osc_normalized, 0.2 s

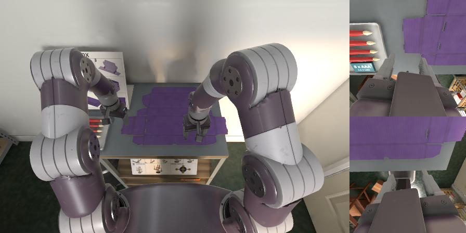R 369 -81 127, 0 0 -100, 17 -99 0, 67. L 458 261 90, 1 0 -100, -21 -98 0, 62. Base. Head 0 55. Camera 12 2 768, 57 0 -82, 0 -100 0

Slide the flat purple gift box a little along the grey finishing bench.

[0.205, -0.188, -0.069, -0.004, -0.005, 0.353, -0.15, 0.150, -0.021, -0.045, 0.006, -0.008, -0.416, -0.01, 0.000, 0.000, 0.000, 0.000, 0.000]
